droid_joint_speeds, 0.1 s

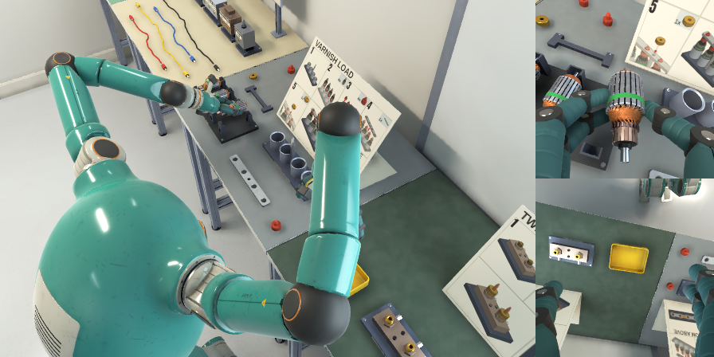R joints 37 136 25 106 -36 103 130, 328 -292 363, 0 0 -100, 0 100 0, 126, tips 0 -75 146, 12 74 147, -12 74 147. L joints 87 103 -69 133 -135 44 -7, 549 301 118, 76 -13 -64, -1 -98 18, 30, tips 0 26 145, 12 -22 146, -12 -21 146. Torso joints 385. Base. Camera -135 -647 1144, 42 49 -76, 73 -68 -4

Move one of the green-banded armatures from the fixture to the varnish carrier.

[-0.01, 0.00, 0.00, 0.02, 0.00, -0.02, 0.01, 0.00, 0.000, 0.000, 0.000, 0.000, 0.000, 0.000, 0.000, 0.000, 0.000, 0.02, -0.43, 0.50, 0.07, 0.54, 0.82, 1.13, 0.87, 0.000, 0.000, 0.000, 0.000, 0.000, 0.000, 0.000, 0.000, 0.000, 0.006, 0.000, 0.000, 0.00]
